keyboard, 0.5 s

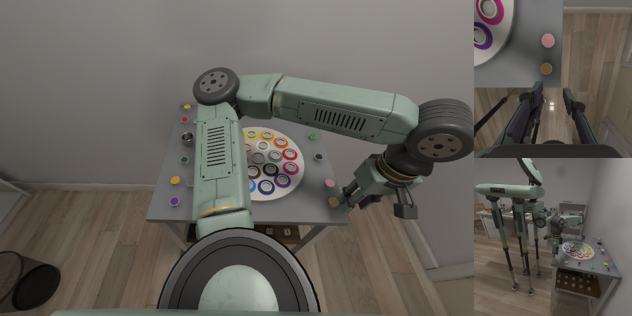R 287 443 196, 0 100 -1, 100 0 -2, 36. Base. Head 1 53. Camera 1325, 0 80 60, 100 0 0

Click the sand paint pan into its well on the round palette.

> a13 f19 w29
